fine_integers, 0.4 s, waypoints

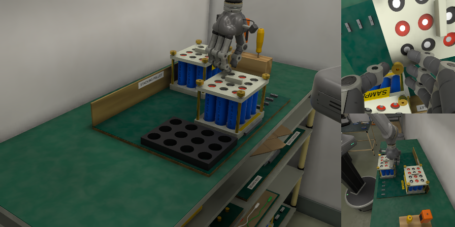R 606 41 175, 1 0 -100, -13 99 0, 31, tips 0 -29 176, 30 25 178, 0 26 178, -30 26 178. Base. Camera -393 843 623, 77 -45 -45, -50 -87 2
60612,4102,17467,-1998,31295,-19,3140,0,-2857,17606,3034,2539,17780,0,2614,17822,-3034,2576,17783,0,0,0

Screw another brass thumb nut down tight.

60553,4086,17542,-14422,27871,-6,1732,0,-2028,17609,3034,1910,17784,0,1819,17826,-3034,1847,17787,7,0,3
